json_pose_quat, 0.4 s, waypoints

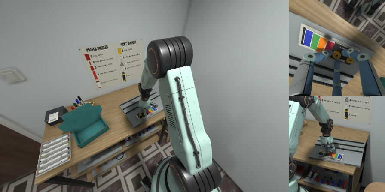R 402 -142 69, -1 0 -100, 15 99 0, 29, tips 0 -22 147, 20 11 147, -19 11 146. Base. Camera 36 159 713, 55 -45 -70, -63 -78 0
{"arm": {"position": [0.402, -0.142, 0.069], "rotation": [0.003, -0.075, -0.997, 0.002], "gripper": 0.029, "thumb": [0.000, -0.022, 0.147], "index": [0.020, 0.011, 0.147], "middle": [-0.019, 0.011, 0.146]}, "base": [0.000, 0.000, 0.000]}

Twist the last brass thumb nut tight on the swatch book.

{"arm": {"position": [0.402, -0.142, 0.067], "rotation": [0.004, 0.389, -0.921, 0.000], "index": [0.019, 0.011, 0.147]}}
